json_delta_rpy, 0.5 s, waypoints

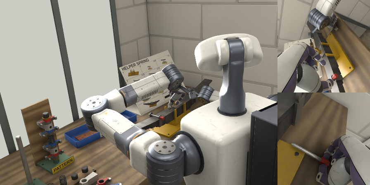R 618 -447 795, 20 5 -98, 24 -97 0, 2, tips 18 34 106, 19 58 107, 7 44 63, -10 41 57, -22 41 52. L 499 -131 1017, 44 13 -89, -29 96 -1, 22, tips 15 -21 125, 15 -73 126, 7 -44 74, -10 -40 66, -22 -39 59. Base. Camera -501 608 1598, 80 -46 -38, -52 -85 -9

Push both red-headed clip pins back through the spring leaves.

{"right": {"position": {"x": 1.8, "y": 2.2, "z": 12.2}, "rotation": {"roll": 0.0, "pitch": 0.1, "yaw": 0.0}, "grip": 0.00, "thumb": {"thumb_x": 0.0, "thumb_y": 1.9, "thumb_z": -0.7}, "index": {"index_x": -0.1, "index_y": -2.9, "index_z": -0.8}, "middle": {"middle_x": 0.0, "middle_y": 0.2, "middle_z": -0.3}, "ring": {"ring_x": 0.0, "ring_y": 2.0, "ring_z": -1.0}, "little": {"little_x": 0.0, "little_y": 1.0, "little_z": -1.0}}, "left": {"position": {"x": 0.5, "y": -0.4, "z": -0.3}, "thumb": {"thumb_x": -0.1, "thumb_y": 0.4, "thumb_z": 0.0}, "index": {"index_x": -0.1, "index_y": 0.2, "index_z": 0.0}, "middle": {"middle_x": 0.0, "middle_y": -0.1, "middle_z": 0.2}, "ring": {"ring_x": 0.0, "ring_y": 0.0, "ring_z": 0.1}, "little": {"little_x": 0.2, "little_y": 0.0, "little_z": 0.0}}}
